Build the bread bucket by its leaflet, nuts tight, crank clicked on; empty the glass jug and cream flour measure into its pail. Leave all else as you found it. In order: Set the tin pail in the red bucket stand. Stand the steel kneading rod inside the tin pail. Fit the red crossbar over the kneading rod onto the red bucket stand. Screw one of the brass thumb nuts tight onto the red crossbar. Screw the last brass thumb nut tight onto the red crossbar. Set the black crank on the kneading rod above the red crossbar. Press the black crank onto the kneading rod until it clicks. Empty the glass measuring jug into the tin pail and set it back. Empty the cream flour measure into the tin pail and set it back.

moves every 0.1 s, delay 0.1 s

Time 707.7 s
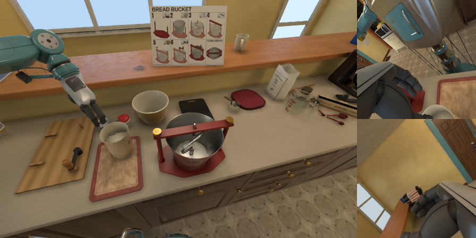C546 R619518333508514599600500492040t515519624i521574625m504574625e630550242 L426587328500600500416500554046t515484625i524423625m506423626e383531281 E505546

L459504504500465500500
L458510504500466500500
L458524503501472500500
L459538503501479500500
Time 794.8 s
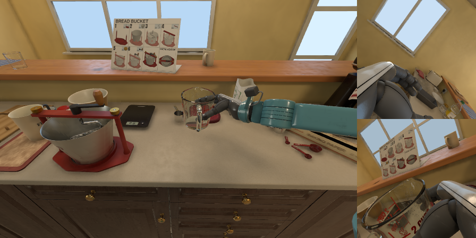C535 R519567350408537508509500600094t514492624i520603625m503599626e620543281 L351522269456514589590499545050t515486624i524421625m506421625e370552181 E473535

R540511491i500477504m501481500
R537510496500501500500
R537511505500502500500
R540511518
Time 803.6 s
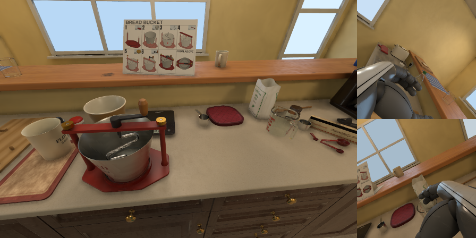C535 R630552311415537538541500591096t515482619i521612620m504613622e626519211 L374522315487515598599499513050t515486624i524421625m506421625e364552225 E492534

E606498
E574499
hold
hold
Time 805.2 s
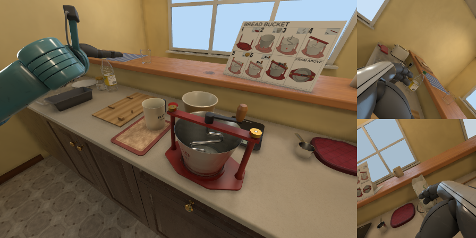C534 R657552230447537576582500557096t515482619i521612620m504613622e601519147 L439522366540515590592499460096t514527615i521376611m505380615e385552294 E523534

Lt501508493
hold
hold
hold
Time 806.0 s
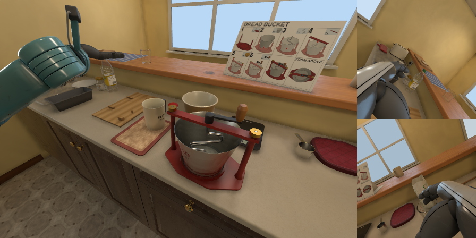C534 R657552230447537576582500557096t515482619i521612620m504613622e601519147 L440523367542518589590500457096t515536606i521370607m504370608e385553295 E523534

L517520520486514507500e511514510
L521523522485518507500e513516511
L525526522486523506500e516519511
L527528521487526505500e518523511
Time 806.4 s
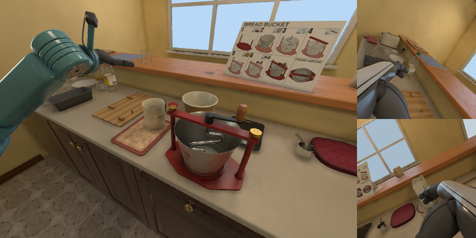C534 R657552230447537576582500557096t515482619i521612620m504613622e601519147 L450534376558541570578497437096t515536606i521370607m504370608e392560301 E523534

L527528519489529502500e519525510
L525528518492530498500e520527508
L522526516496529495500e521529505
L518524515501527491500e521530502
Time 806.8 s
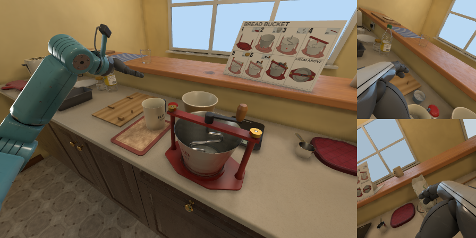C534 R657552230447537576582500557096t515482619i521612620m504613622e601519147 L461545382580549534545487412096t515536606i521370607m504370608e400571304 E523534

L512523515504524488500e521531500
L505524516507519485500e521531498
L500525517508513484500e520529495
L494525516509508484500e518526493
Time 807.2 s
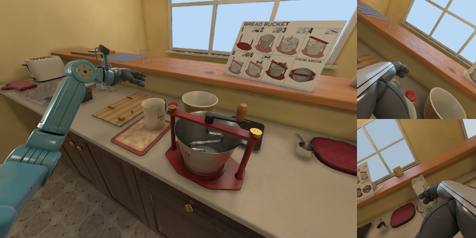C534 R657552230447537576582500557096t515482619i521612620m504613622e601519147 L466553386593535510515487402096t515536606i521370607m504370608e407581304 E523534

L490526515508503485500
L489526514507500487500
L489524512506498489500
L490520509504497492500
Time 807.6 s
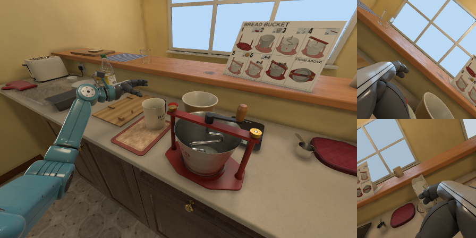C534 R657552230447537576582500557096t515482619i521612620m504613622e601519147 L463563393599513506506496400096t515536606i521370607m504370608e414591301 E523534

L492515506502497494500
L496508503501498497500
L499504501
hold
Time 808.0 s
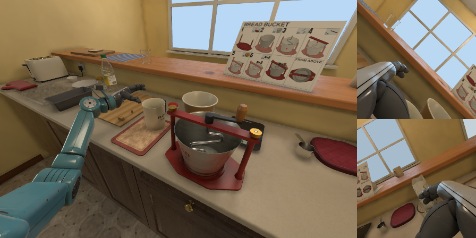C534 R657552230447537576582500557096t515482619i521612620m504613622e601519147 L460570396599503510510500400096t515536606i521370607m504370608e417595299 E523534

L500500500
hold
Lt500499501i500502501m500501501
L501505500t500493506i500507506m500507506
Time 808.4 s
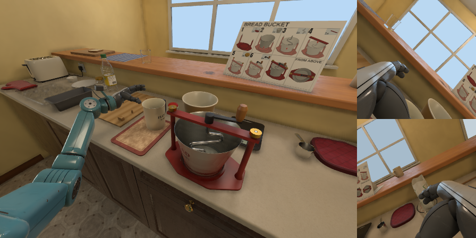C534 R657552230447537576582500557096t515482619i521612620m504613622e601519147 L460570396599504510510500400096t515536606i521370607m504370608e417595299 E523534

L501514501t500490509i500509508m500508507
L502522501t500496503i500502501m500501500
L503526501t500501499i500502501m500502501
L503529501t500499500i500504503m500504503
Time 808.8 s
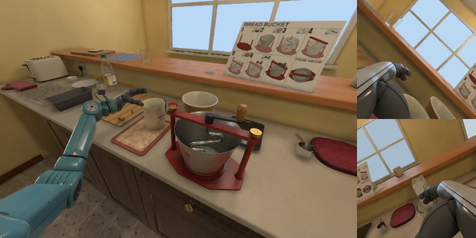C534 R657552230447537576582500557096t515482619i521612620m504613622e601519147 L460576396599504510510500400096t515530613i521377612m504375613e419597298 E523534

L503530501i500503503m500504504
L502529501i500504504m500504504
L502528501t500498502
L502525501m500502501
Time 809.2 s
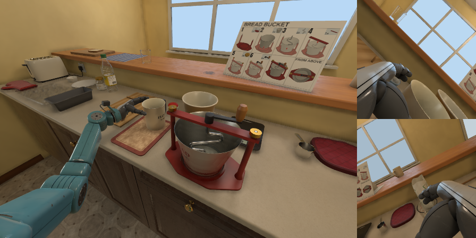C534 R657552230447537576582500557096t515482619i521612620m504613622e601519147 L461588397599504510510500400096t515528613i521380615m504379617e423600297 E523534

L503522501t500498501
L502514501t500499501i500501500
Lt500502499
Lt500499501
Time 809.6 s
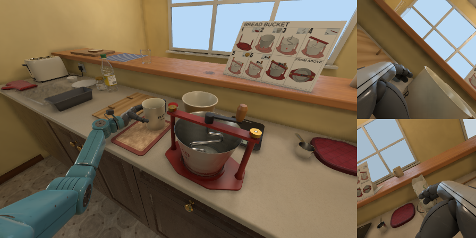C534 R657552230447537576582500557096t515482619i521612620m504613622e601519147 L462596397599504510510500400096t515526615i521382617m504381617e424601297 E523534

L500500500
Lt500498501
L502501501
L507502501500499500500
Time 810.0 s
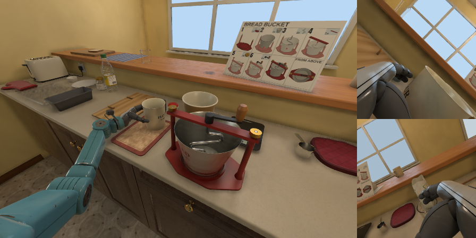C534 R657552230447537576582500557096t515482619i521612620m504613622e601519147 L462596397599504510510500400096t515526615i521382616m504381617e424601297 E523534

L512502502
L515503502
L513502502
L508502501
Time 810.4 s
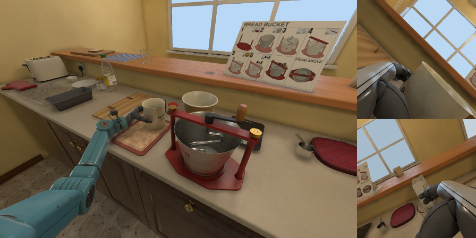C534 R657552230447537576582500557096t515482619i521612620m504613622e601519147 L467597398599504511511500401096t515525615i521382616m504381617e428601297 E523534

hold
hold
Lt500497502i500504503m500504503
Lt500491506i500509506m500509506
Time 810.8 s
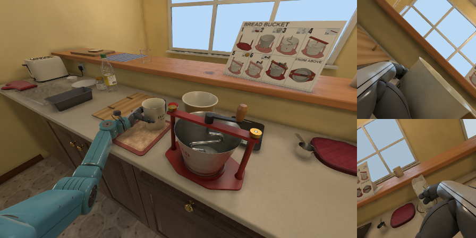C534 R657552230447537576582500557096t515482619i521612620m504613622e601519147 L469597398599504511511500401096t515525615i521382616m504381617e428601297 E523534

Lt500488507i500512507m500512507
Li500513506m500512505
Li500508503m500512503
Li501500500m500511501
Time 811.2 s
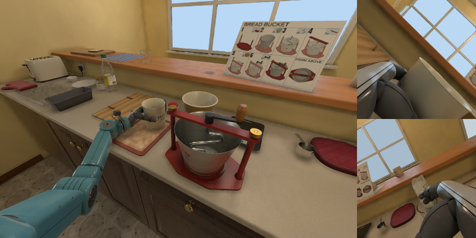C534 R657552230447537576582500557096t515482619i521612620m504613622e601519147 L468597398599504511511500401096t515518621i521390622m504392624e428601297 E523534

Lt501485504i500507502m500499500
Lt501468506i499517504m500504500
Lt501454505i499528505m500511501
Lt501457503i499529505m500514501
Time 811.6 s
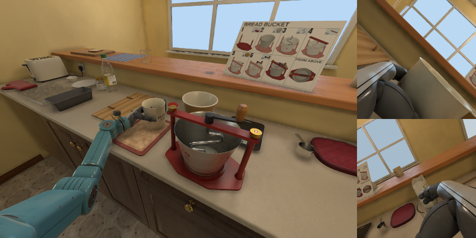C534 R657552230447537576582500557096t515482619i521612620m504613622e601519147 L468597398599504511511500401096t515511623i521393623m504395625e428601297 E523534

Lm500515501
hold
hold
L500493501
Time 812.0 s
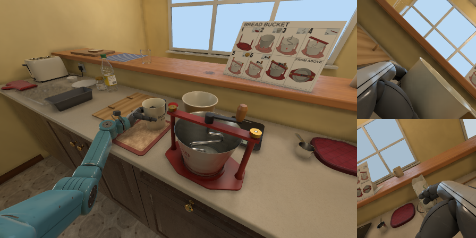C534 R657552230447537576582500557096t515482619i521612620m504613622e601519147 L468597398599504511511500401096t515511623i521393623m504395625e428601297 E523534

L500485501
L500472500t503452502i500532506m501517501
L500464499
L499456499
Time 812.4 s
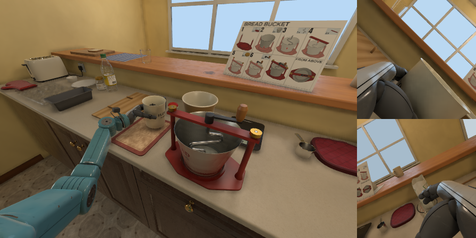C534 R657552230447537576582500557096t515482619i521612620m504613622e601519146 L468592398599504511511499401096t512511623i521393623m503395625e427601297 E523534

L499452500
L500450500501500499500
L501451500
L500451500e490483511
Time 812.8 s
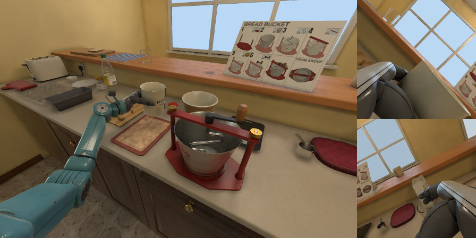C534 R657552230447537576582500557096t515482619i521612620m504613622e601519147 L468574398599504511511500401096t512511623i521392623m503395625e423596300 E523534

L500452499
L500453494501502500500
L501454488501505500500
L504463476500510500500
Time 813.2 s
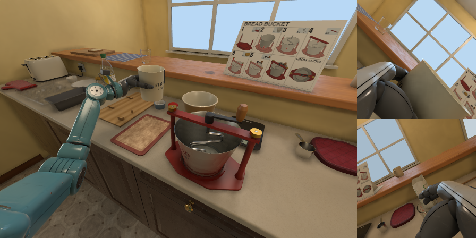C534 R657551230447537576582500557096t515482619i521612620m504613622e601519146 L469554397599503510510500400096t512511623i521392623m503395625e419589305 E523534

L506473465500515500500
L507483458500518500500
L508489455501519500500
L509492454501520500500
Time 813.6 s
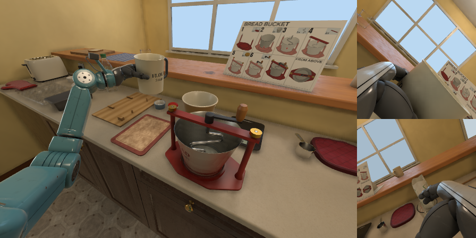C534 R657552230447537576582500557096t515482619i521612620m504613622e601519147 L471542384600503491491500400096t512511623i522392623m503395625e416585306 E523534

L509493453500520499500
L509493453500520499500
L509494454500521500500
L510494454500521500500
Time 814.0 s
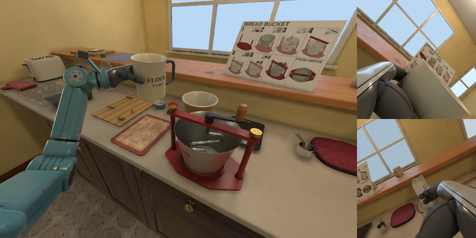C534 R657552230447537576582500557096t515482619i521612620m504613622e601519147 L475539361592503461461500408096t511511623i522392623m503395625e414587304 E523534

L510495455499520500500
L510498456497520500500
L511501458496520501500
L512506460493519502500
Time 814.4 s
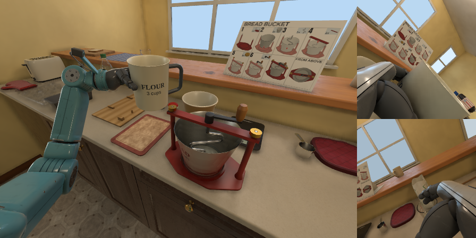C534 R657552230447537576582500557096t515482619i521612620m504613622e601519147 L478538341577502436437498423096t511511623i522392623m503395625e416589303 E523534

L512509463491518502500
L512511465490517502500
L512512467490516503500
L512514468489516504500
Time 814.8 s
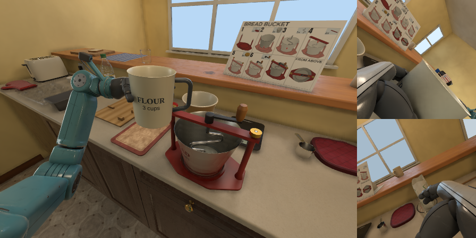C534 R657552230447537576582500557096t515482619i521612620m504613622e601519147 L483541325559496419420487442096t511511623i522392623m503395625e418593301 E523534

L512514469489516504500
L512514469489516504500
L512514469489516504500
L512515471489515504500
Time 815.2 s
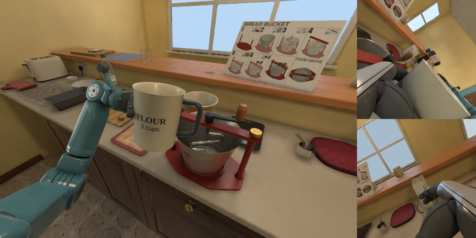C534 R657552230447537576582500557096t515482619i521612620m504613622e601519147 L487547312540485409410474465096t511511623i522392623m503395625e421598298 E523534

L512516475488515504500
L511519485488514505500
L511521496488513505500
L509519504490511505500
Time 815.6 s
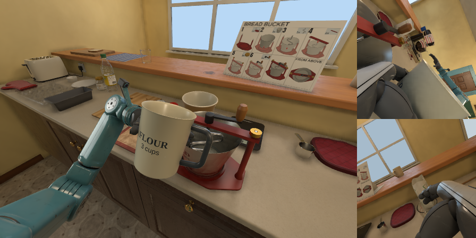C534 R657552230447537576582500557096t515482619i521612620m504613622e601519147 L490553304524473407407465487096t511511623i522392623m503395625e424601296 E523534

L507514507492508504500
L504507505495504502500
hold
hold
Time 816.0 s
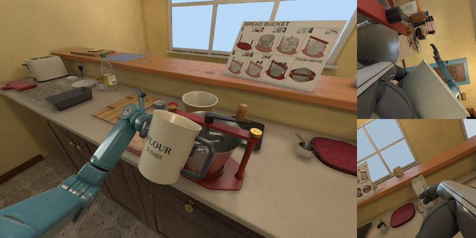C534 R657552230447537576582500557096t515482619i521612620m504613622e601519147 L493559306514462409408460503096t511511623i522392623m503395625e428602296 E523534

L500499499
hold
hold
hold
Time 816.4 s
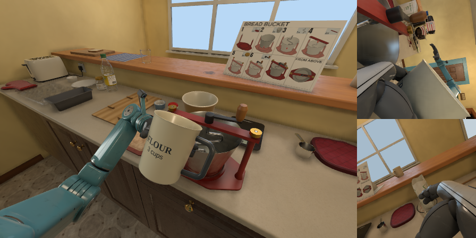C534 R657552230447537576582500557096t515482619i521612620m504613622e601519147 L493559306514462408408460503096t511511623i522392623m503395625e428602296 E523534

L503498499497498503500
L505496499493496505500
L507496498490494506500
L508495498489493507500
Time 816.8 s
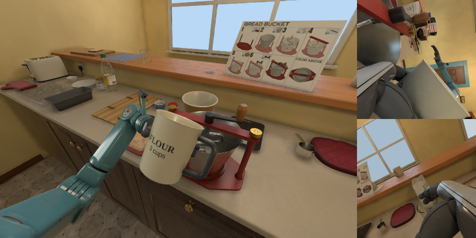C534 R657552230447537576582500557096t515482619i521612620m504613622e601519147 L494559306518459411410457502096t511511623i522392623m503395625e427603295 E523534

L509495498489493508500
L509495497489493508500
L509495497489492507500
L508495497489493507500
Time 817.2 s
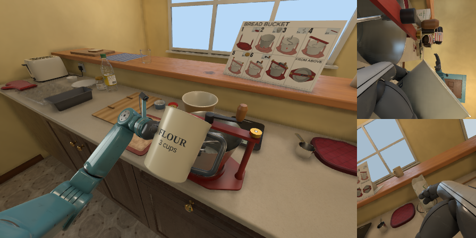C534 R657552230447537576582500557096t515482619i521612620m504613622e601519147 L498557305531449420415448500096t511511623i522392623m503395625e423604292 E523534

L507496498489494507500
L506497498490495507500
L504497499491496506500
L503498500492498504500
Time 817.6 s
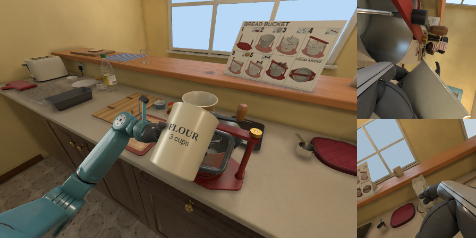C534 R657552230447537576582500557096t515482619i521612620m504613622e601519147 L502555305544441432420439501096t511511623i522392623m504395625e419605289 E523534

L502499500493499504500
L502499500494499504500
L501499500494500504500
L501499500493500503500e500501497
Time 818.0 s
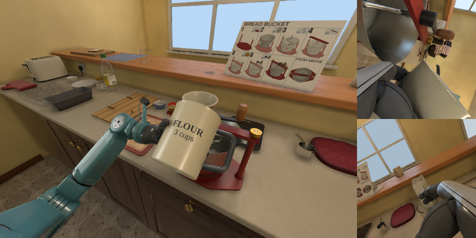C534 R657552230447537576582500557096t515482619i521612620m504613622e601519147 L503555305549438439424435506096t511511623i522392623m504395625e417605288 E523534

L501499500493500503500
L500499500493500504500
L500499501493500504500
L501499501493500504500
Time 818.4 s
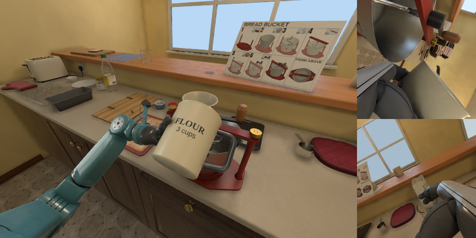C534 R657552230447537576582500557096t515482619i521612620m504613622e601519147 L503555306552435445428432512096t511511623i522392623m504395625e416605288 E523534

L501499500493500503500
L501499500493500503500
L501499501493500504500
L501499501494500504500
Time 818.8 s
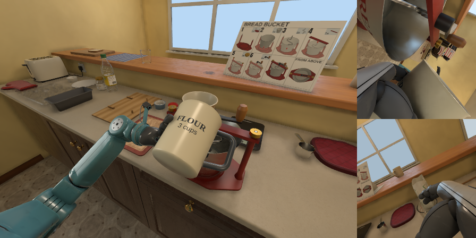C534 R657552230447537576582500557096t515482619i521612620m504613622e601519147 L504555307555432451431430518096t511511623i522392623m504395625e414604287 E523534

L501499501494500504500
L501500501493500504500
L501500501493500503500
L501499502493500503500
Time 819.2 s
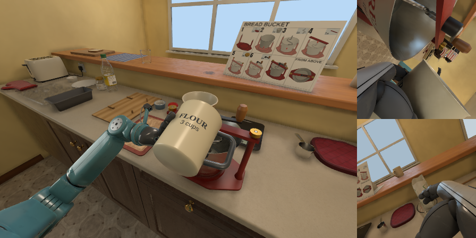C534 R657552230447537576582500557096t515482619i521612620m504613622e601519147 L504556308560431458435428526096t511511623i522392623m504395625e413603288 E523534

L502498502493500504500
L502498502493500504500
L501499501493500504500
L501499501493500503500
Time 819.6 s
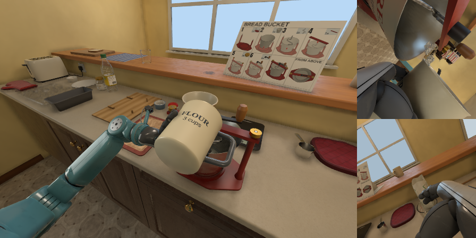C534 R657552230447537576582500557096t515482619i521612620m504613622e601519147 L505556309563431465439428533096t512511623i523392623m504395625e411602288 E523534

L501499501494500503500
L502499502494500504500
L502499502493500504500
L501499502493500504500
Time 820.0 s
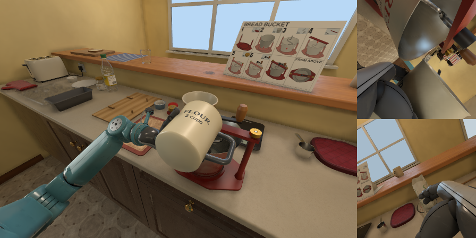C534 R657552230447537576582500557096t515482619i521612620m504613622e601519147 L505556310566431470442428538096t512511623i523392623m504395625e410601288 E523534

L501499502493500504500
L502498502493500503500
L502498502493500503500
L502499503494500504500
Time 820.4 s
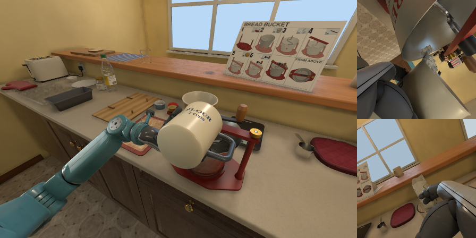C534 R657552230447537576582500557096t515482619i521612620m504613622e601519147 L506556311570432478446429546096t512511623i523392623m504395625e409600289 E523534

L502499503494500504500
L502499503493500504500
L502499503493500503500
L502499503493500503500
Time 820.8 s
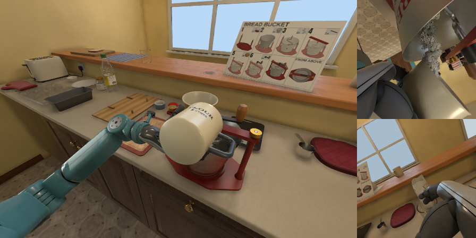C534 R657552230447537576582500557096t515482619i521612620m504613622e601519147 L507556313574434484450431552096t513511623i523392623m504395625e408598290 E523534

L502499503494500504500
L502499503494500504500
L502499503493500504500
L502500503493500504500
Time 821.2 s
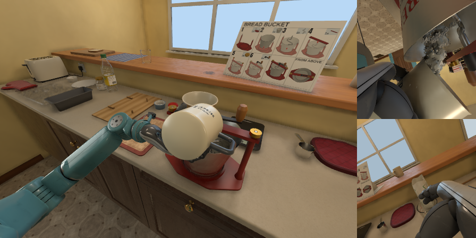C534 R657552230447537576582500557096t515482619i521612620m504613622e601519147 L508556314576437489453433558096t513511623i523392623m504395625e408597291 E523534

L502500503493500504500
L503500504492500504500
L503499505490500505500
L503499506489500506500
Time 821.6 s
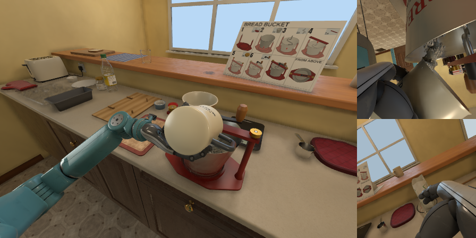C534 R657552230447537576582500557096t515482619i521612620m504613622e601519147 L509557316580440495457437565096t513512623i523392623m504395625e407596292 E523534

L503500506489500506500
L504501506490500506500
L503501505490500505500
L503500505492500504500
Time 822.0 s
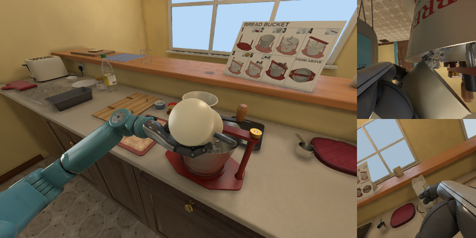C534 R657552230447537576582500557096t515482619i521612620m504613622e601519147 L511557319585448505462445575096t514512623i522392623m504396625e406592295 E523534

L501499503495500503500
hold
hold
hold
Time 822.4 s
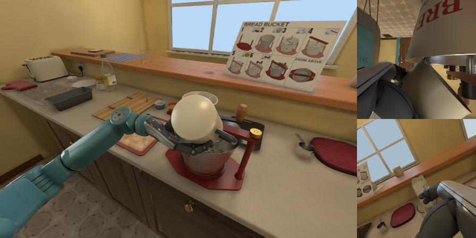C534 R657552230447537576582500557096t515482619i521612620m504613622e601519147 L511557320587451508464449578096t514512623i522392623m504396625e406591296 E523534

hold
hold
hold
hold
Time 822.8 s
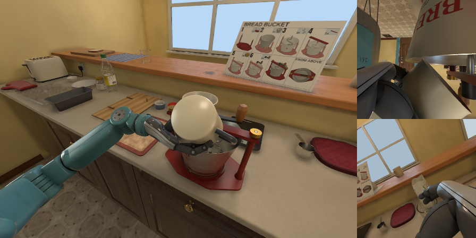C534 R657552230447537576582500557096t515482619i521612620m504613622e601519147 L511557320587451508464448578096t514512623i522392623m504396625e406591296 E523534

hold
hold
hold
hold
